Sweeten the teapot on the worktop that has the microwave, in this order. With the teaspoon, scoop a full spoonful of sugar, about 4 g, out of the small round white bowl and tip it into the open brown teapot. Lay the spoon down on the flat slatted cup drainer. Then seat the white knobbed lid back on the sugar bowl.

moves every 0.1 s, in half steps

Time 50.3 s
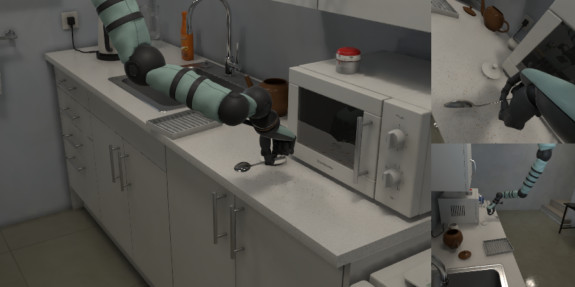C523 R530662597500600500557500582000t514541607i521551609m505545563r488543556l472540551e452592587

hold
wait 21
Rt505510495i499490493
hold
hold
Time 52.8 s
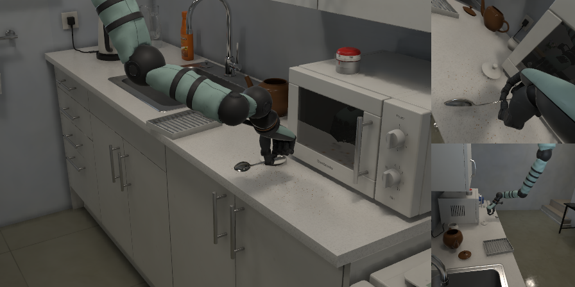C523 R530662597500600500557500582000t515541608i521551609m505545563r488543556l472540551e452592587

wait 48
Rt505510495i499489492
hold
hold
hold
hold
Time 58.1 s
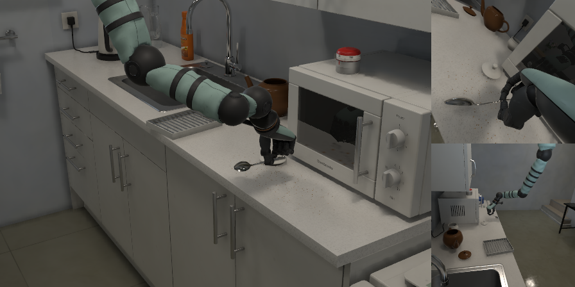C523 R530662597500600500557500582000t515541608i521551609m505545563r488543556l472540551e452592587

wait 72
R501498503
R495490522499496493500
R489478546497490485500
R481466574494486477500
